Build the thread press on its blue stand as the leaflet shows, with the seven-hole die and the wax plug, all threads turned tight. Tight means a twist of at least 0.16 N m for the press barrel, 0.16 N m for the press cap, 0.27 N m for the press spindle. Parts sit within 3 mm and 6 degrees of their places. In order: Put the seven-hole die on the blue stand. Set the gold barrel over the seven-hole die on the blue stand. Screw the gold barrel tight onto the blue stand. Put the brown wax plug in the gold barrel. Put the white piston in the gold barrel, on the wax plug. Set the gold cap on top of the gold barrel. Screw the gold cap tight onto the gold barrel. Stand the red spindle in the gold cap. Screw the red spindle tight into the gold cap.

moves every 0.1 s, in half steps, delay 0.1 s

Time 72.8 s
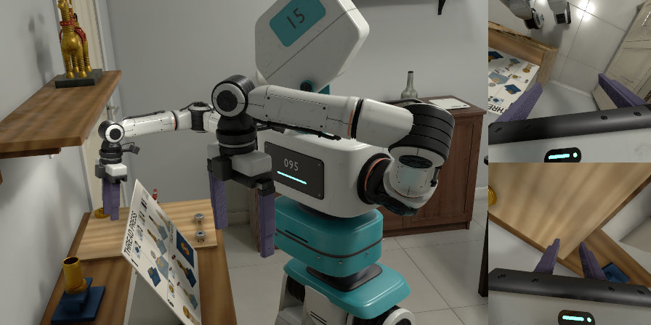C521 R386676609488599491560500420044e458612653 L493618456500600500561500421128e564564435

R513518610505528493500
R512516608505528493500
R512518608505530493500
R511518606505530493500
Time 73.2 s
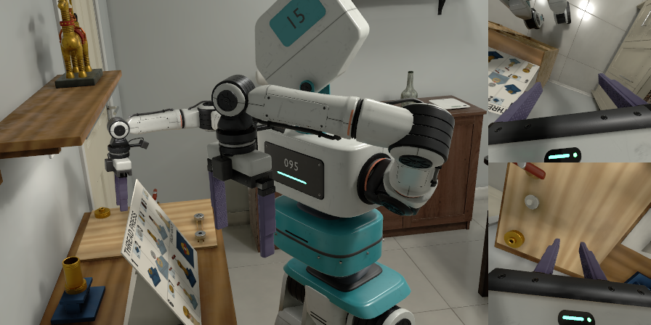C521 R389679634493600496541500409044e465613657 L493618456500600500561500421128e564564435

R512520608504528491500
R512520599502526492500
R510520586503524494500
R506518563503518496500
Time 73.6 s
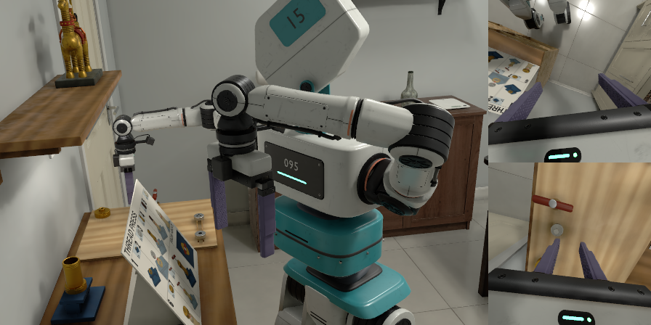C521 R391684656498600499520499402044e468612659 L493618456500600500561500421128e564565435

R503518537503510498500
R502514520502506499500
hold
hold
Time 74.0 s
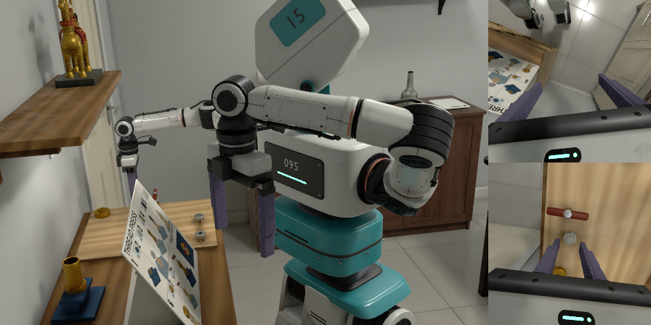C521 R392687664500600500513500401044e467612658 L493618456500600500561500421128e564564435

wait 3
R499500498
hold
hold
R502504499
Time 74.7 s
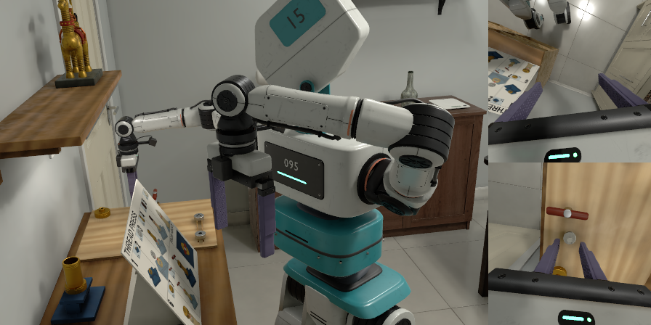C521 R392687664500600500513500401044e467612658 L493618456500600500561500421128e564564435

R502516499
R503530501
R503538501
R502536499
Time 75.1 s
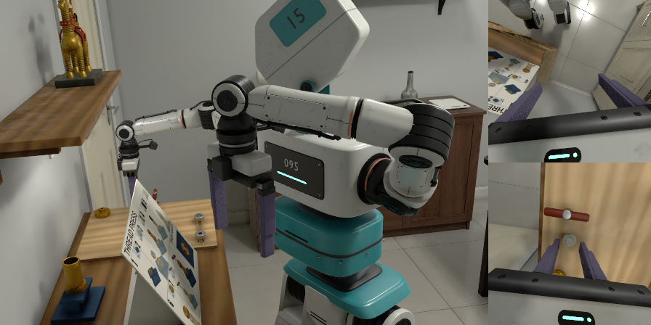C521 R393692664500600500513500401044e467612658 L493618456500600500561500421128e564564435

R500528500
R500520500
R500510500
hold
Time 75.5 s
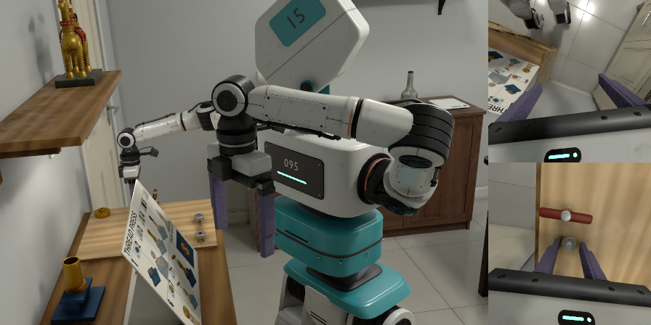C521 R393697663500600500513500401044e465613658 L493618456500600500561500421128e564564435

hold
R500500500500500500460
R500500500500500500460
R500500500500500500460
hold
R500500500500500500468
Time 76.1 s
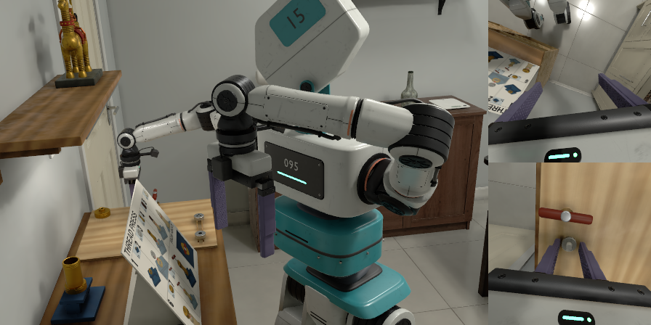C521 R393698663500600500513500401032e465613658 L493618456500600500561500421128e564564435

hold
R500496500
R499478498
R499462489
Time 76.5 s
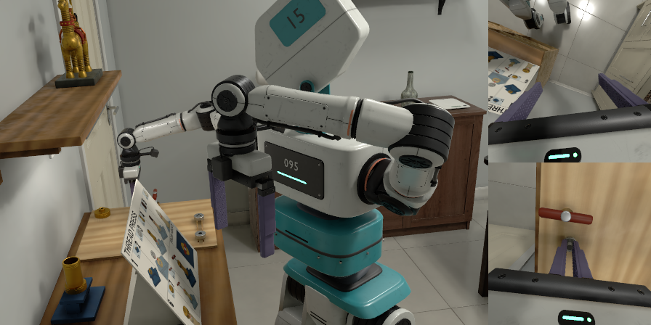C521 R393697663500600500513500401013e466612658 L493618456500600500561500421128e564564435

R496458461500498500500
R491460431e497504499
R490466412500496500500e485506494
R489474403499496498500e477502488
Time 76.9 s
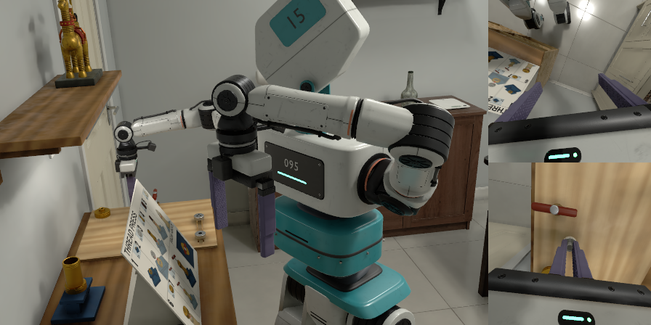C521 R392689655500600500514500401013e466612658 L493618456500600500561500421128e564565435

R489480398499496498500e472500483
R488482397500496500500
R489480398500496500500
R492480399499496498500
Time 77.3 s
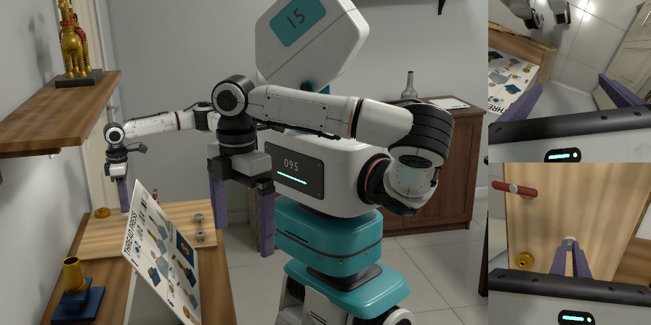C521 R389684633500600501517501401013e461613655 L493618456500600500561500421128e564565435

R492476399497496499500
R493472398498496501500
R494466400500496500500
R496464403500496500500
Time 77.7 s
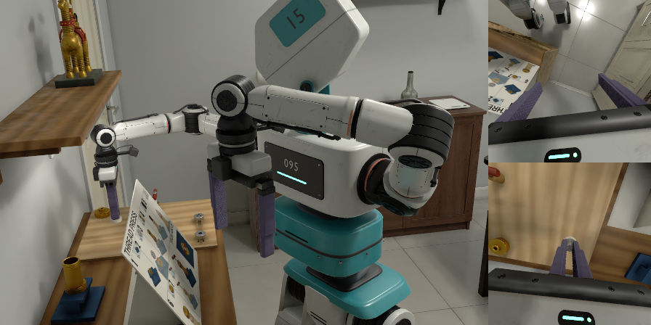C521 R387678611500600500520500402013e452613648 L493618456500600500561500421128e564565435

R496464403500496500500
R495468402499496498500e455488449 Le502500499
R492470399497496499500
R490474400498496501500
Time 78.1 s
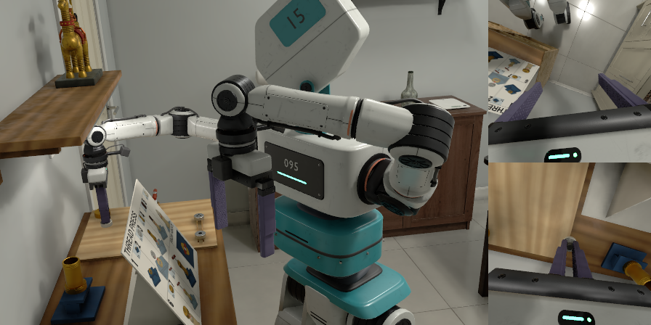C521 R386671589500600501523501403013e442612638 L493618456500600500561500421128e564564435

R489478398
R487480399500496500500
R486482398
R486484398498496501500
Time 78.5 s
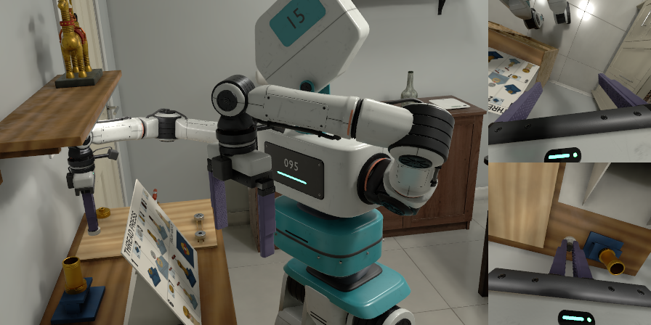C521 R384665567501600500525500403013e433609622 L493618456500600500561500421128e564564435

R487486399499496503500
R488488401499496503500e481486412
R489492415500496500500e488486417
R491498431e493492430
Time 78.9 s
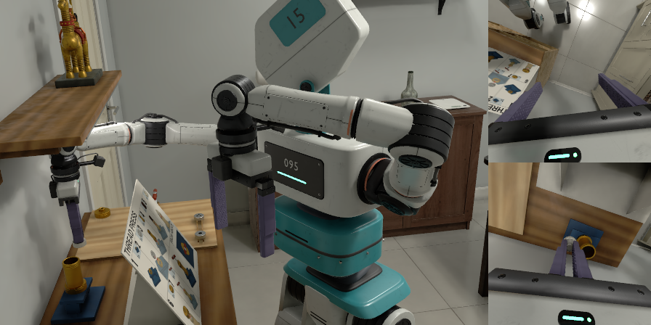C521 R381662545500600500528500404013e427607602 L493617456500600500561500421128e564564435

R492506454e499498457
R496510472
R499508489498498501500
R499504498
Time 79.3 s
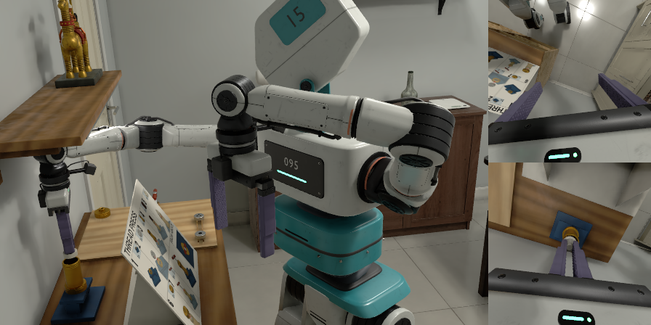C521 R380663533500600500529500404013e426606591 L493618456500600500561500421128e564564435

R500500500
hold
R500500500
R500504500
R500508500
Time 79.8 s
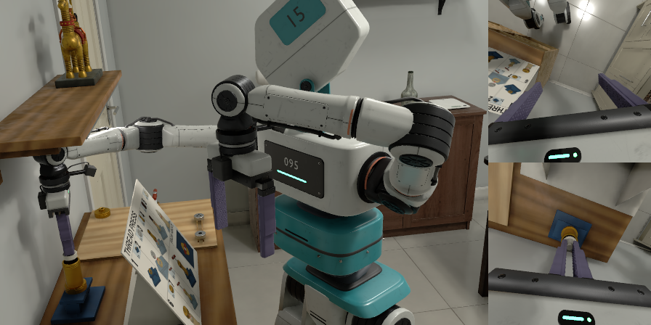C521 R380663533500600500530500405013e426606591 L493618456500600500561500421128e564564435

R500510500
R500510500
R500510500
R500510500
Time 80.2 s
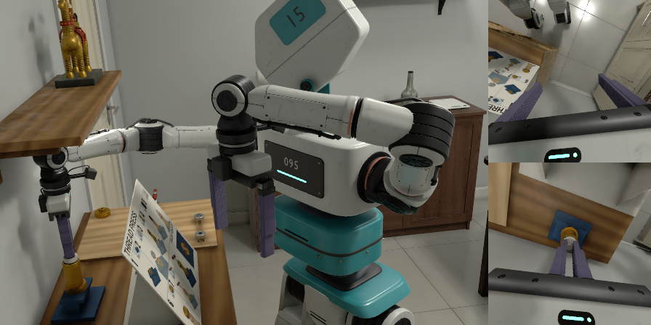C521 R380666533500600500530500405013e426607591 L493618456500600500561500421128e564564435

R500510500
R500512500
R500510500
R500508500
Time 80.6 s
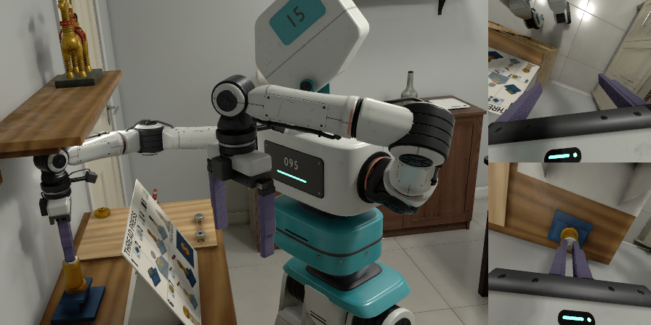C521 R380668533500600500530500405013e426608591 L493618456500600500561500421128e564564435

R500504500
R500502500
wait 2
R500500500500500500540
R500500500500500500540
R500500500500500500540
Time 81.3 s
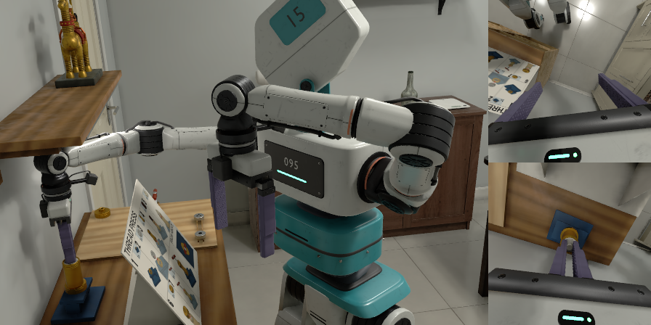C521 R380669533500600500530500405013e426609591 L493618456500600500561500421128e564564435

R500500500500500500540
R500500500500500500540
R500500500500500500535
hold
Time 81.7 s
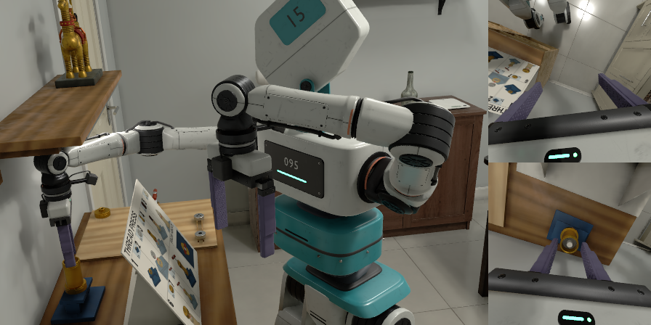C521 R380669533500600500530500405053e426609591 L493618456500600500561500421128e564564435

hold
hold
hold
R501496502
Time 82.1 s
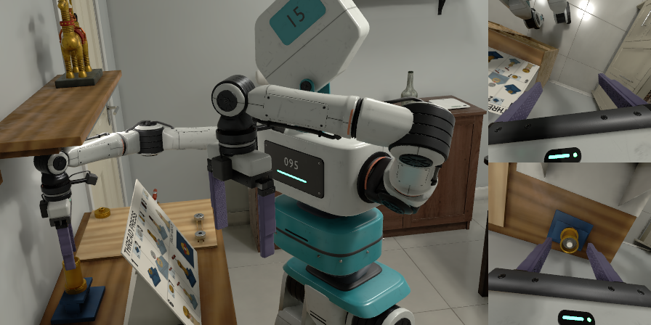C521 R380669533500600500530500405079e426609591 L493618456500600500561500421128e564564435

R500484504
R498472513500502500500
R495476540499506503500
R492490567500510504500
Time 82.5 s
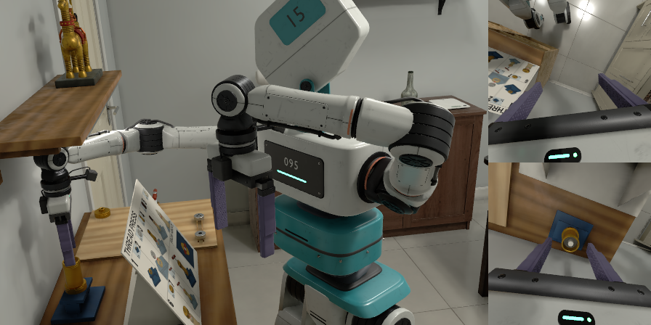C521 R379666534500600500529500404079e426608592 L493618456500600500561500421128e564564435

R487502587500514504500
R488508596497516504500
R488510601498516505500
R486512602500514504500e524504576
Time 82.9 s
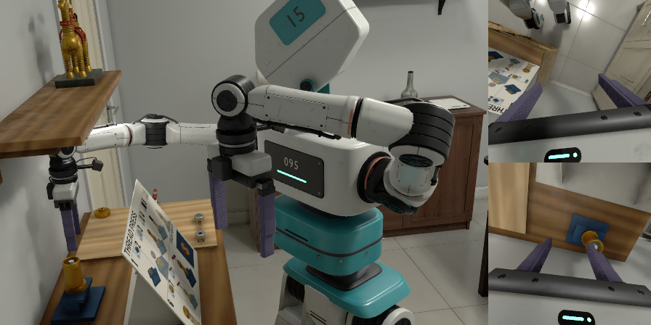C521 R377665552496600499520500402079e428609609 L493618456500600500561500421128e564564435

R486514602500514504500e526504570
R485514600498516505500e533506571
R486516602498516505500e532508565
R486518602501516506500e531508556
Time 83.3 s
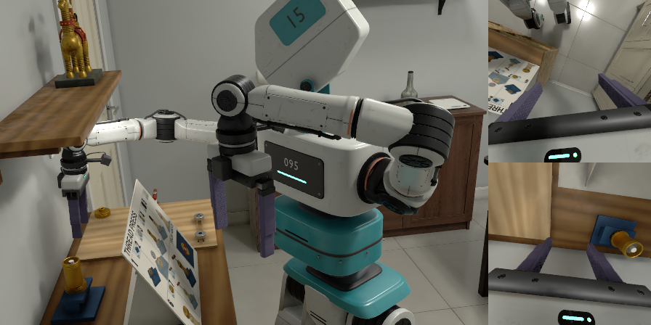C521 R374668574492600499508500400079e435610625 L493618456500600500561500421128e564564435

R485518600501516506500e534504552
R485518600501516506500
R483518601501516506500
R483518601500514504500
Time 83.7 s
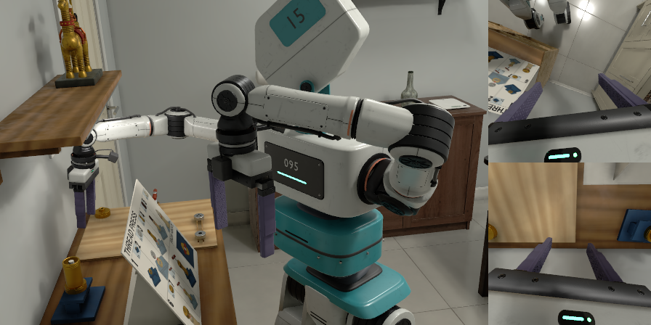C521 R371672597487599500496500400079e442611637 L493618456500600500561500421128e564565435

R483516601500514504500
R486516602501516506500
R485514600502516508500
R484514603503516505500
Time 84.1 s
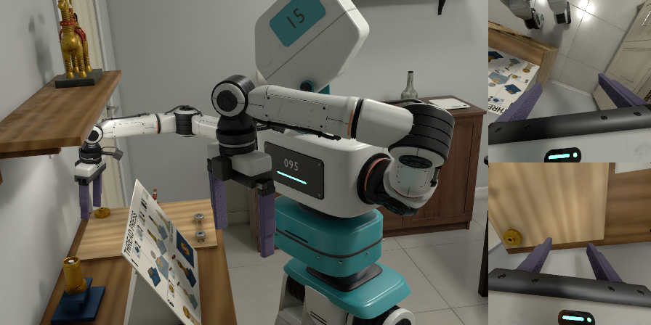C521 R367676619484599502484500401079e448613645 L493618456500600500561500421128e564565435

R484516603503516505500
R486516602501516506500
R485516600502516508500
R486518597504516507500
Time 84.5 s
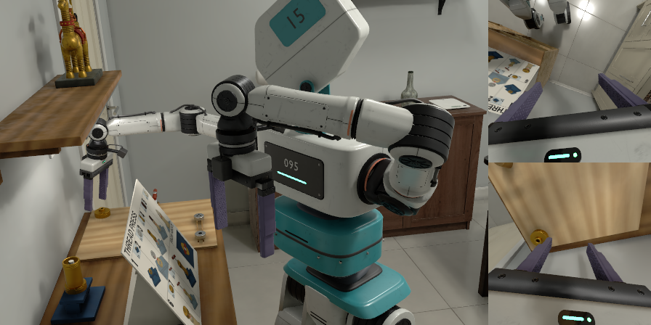C521 R364679642480598505473500404079e452613648 L493618456500600500561500421128e564565435

R489522586503514505500
R489522570502510503500
R493522545502508503500
R497522523
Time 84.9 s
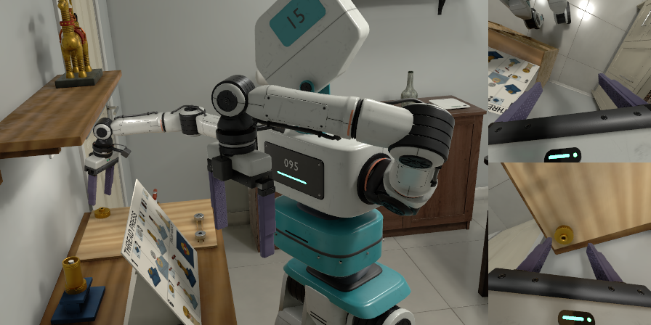C521 R361684661477597509463500407079e451613647 L493618456500600500561500421128e564565435

R499514510
hold
hold
hold
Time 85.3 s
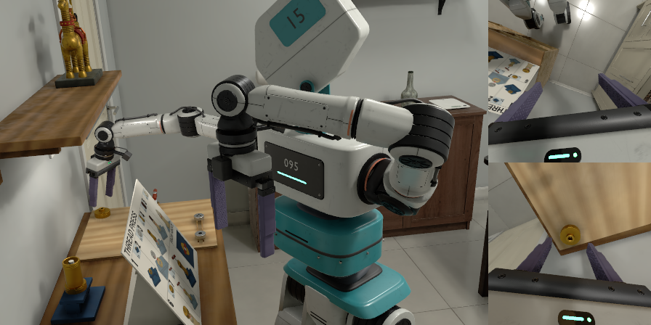C521 R361687664476597510461500408079e451614647 L493618456500600500561500421128e564564435

R498520501
R498540501
R497548499
R498546501
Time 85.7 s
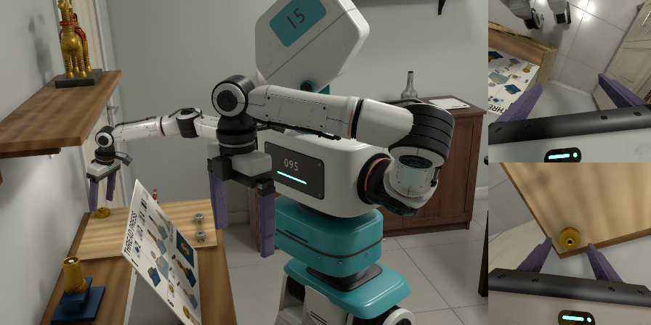C521 R361692664476597510461500408079e450615646 L493618456500600500561500421128e564564435

R500536500
R500524500
R500512500
R500504500
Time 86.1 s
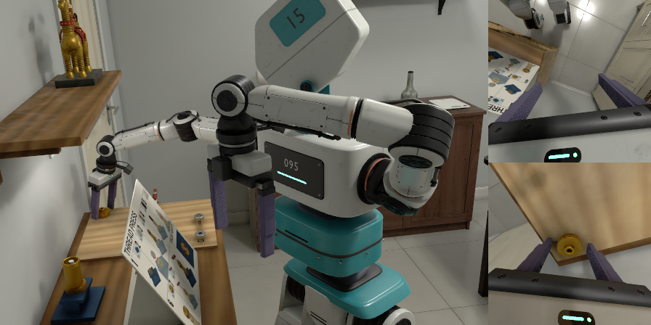C521 R360699664476597510461500408079e448616644 L493618456500600500561500421128e564564435

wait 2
R500498500500500500460
R500500500500500500460
R500500500500500500460
hold
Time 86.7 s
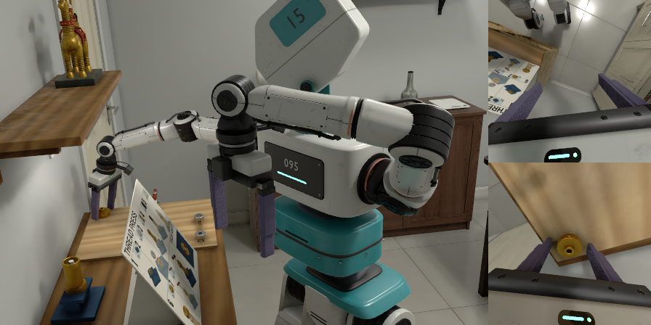C521 R360700664476597510461500408076e448616644 L493618456500600500561500421128e564564435

R500500500500500500460
R500500500500500500490
R499496498500500500490
R501482490500498500490
R502468476500492500500
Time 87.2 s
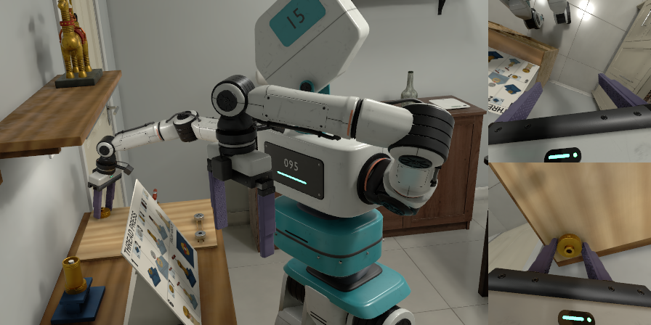C521 R360699664477597510462500408056e448616644 L493618456500600500561500421128e564565435

R506458446500480500500
R510456416500470500500
R513456401500466500500
R513456396500464500500
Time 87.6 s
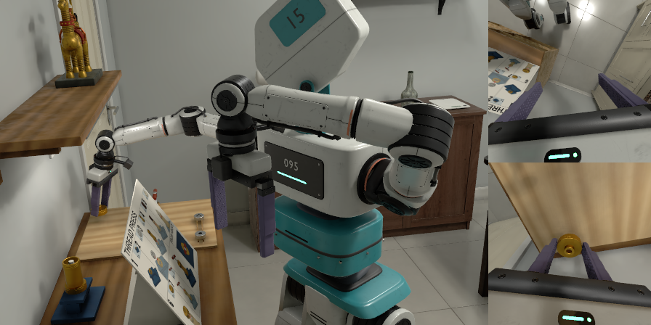C521 R362690650475597506478501403056e453614649 L493618456500600500561500421128e564564435

R512456395500462500500
R510456396497462499500
R510458396497464499500
R511460393500464500500
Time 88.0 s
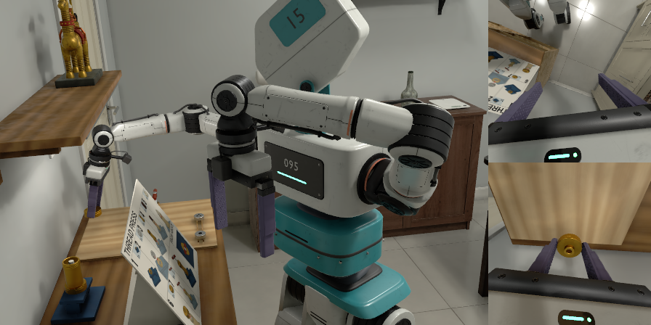C521 R365681627474597499506500400056e454613650 L493618456500600500561500421128e564564435

R511462393500462500500
R511462393499462498500
R513466392499464498500e474494474 Le500500500
R514472391498464501500
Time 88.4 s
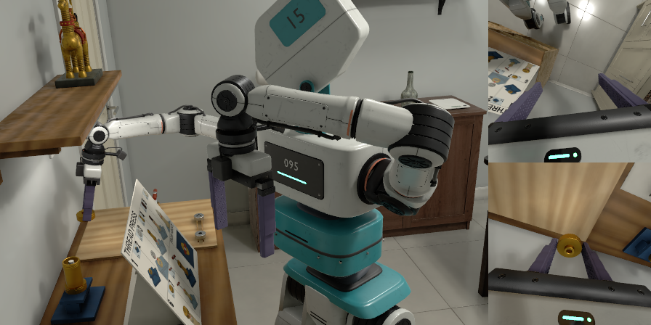C521 R367673603476597492534500406056e450613646 L493618456500600500561500421128e564564435

R514472391498464501500
R517478392500462500500
R516480390500462500500
R518482389500464500500
